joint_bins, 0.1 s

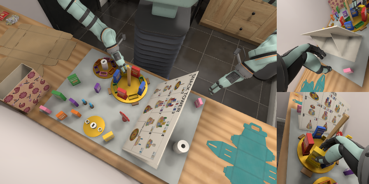R joints 75 63 -120 121 -4 -31 129, 351 -152 96, -10 25 -96, 87 49 4, 24, tips 12 21 105, 20 57 105, 5 57 105. L joints 51 82 -58 108 106 -49 2, 461 289 241, -1 0 -100, -71 71 0, 36, tips 13 -15 105, 21 -63 106, 5 -64 106. Torso joints 356. Base. Camera 831 -10 825, -43 -5 -90, -20 98 4

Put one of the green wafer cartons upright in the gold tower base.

135 131 125 132 133 128 125 112 128 128 128 128 128 128 128 128 128 128 128 128 128 128 128 128 115 128 128 128 128 128 128 128 128 128 128 128 128 128
